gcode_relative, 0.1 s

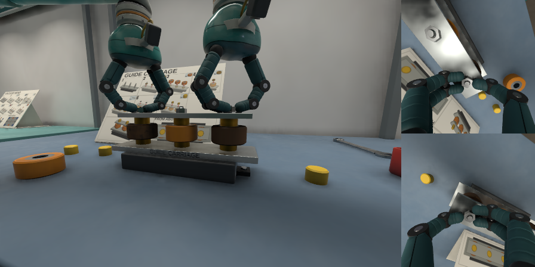R 424 43 101, 0 -1 -100, -49 87 -1, 14, tips 0 -16 129, 12 15 131, -12 15 131. L 425 217 101, 1 0 -100, -82 58 -1, 12, tips 0 15 130, 12 -14 131, -12 -14 131. Base. Camera 182 26 101, 95 27 -14, 27 -96 0

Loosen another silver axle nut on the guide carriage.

T1 G91 G1 X0.0 Y0.4 Z-0.4 A0.0 B0.0 C0.8 S9.2
T1 M100 (middle) 0.0 2.6 0.1
T2 G91 G1 X-0.1 Y0.0 Z-0.5 A0.0 B0.0 C1.0 S8.1
T2 M100 (thumb) 0.0 2.4 -1.0
T2 M100 (index) 0.0 -1.6 -1.0
T2 M100 (middle) 0.0 -1.4 -1.0
